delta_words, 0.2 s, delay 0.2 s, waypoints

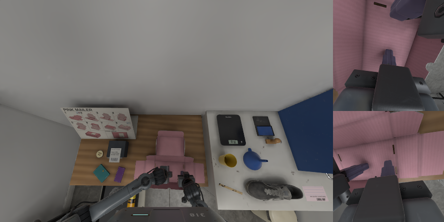R 105 903 -100, -10 95 28, 99 10 -1, 0. L 13 930 -96, 26 96 -1, -1 -1 -100, 0. Base. Head 0 69. Camera 1747, 0 93 36, 100 0 0

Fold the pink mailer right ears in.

R right 50 up 40 away 60 tipnear 2 open 1 L left 1 down 12 away 2 tipaway 0 B500500500 E500500
